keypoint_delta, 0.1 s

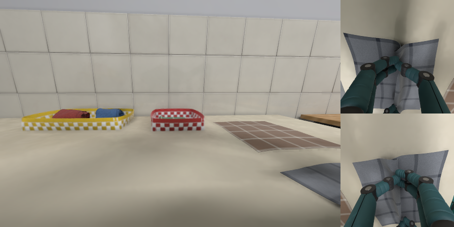R 431 125 115, 1 100 -1, 0 -1 -100, 0, tips 0 -2 142, 12 4 144, -12 4 144. L 268 125 104, 0 100 0, -8 0 100, 0, tips 0 3 142, 12 -4 144, -12 -8 145. Base. Head -3 12. Camera 933, 0 21 98, 100 0 0

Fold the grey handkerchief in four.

R500492500500500500500500500t500505498i500496498m500496498 L500492500t500495498i500502499m500506497 B500500500
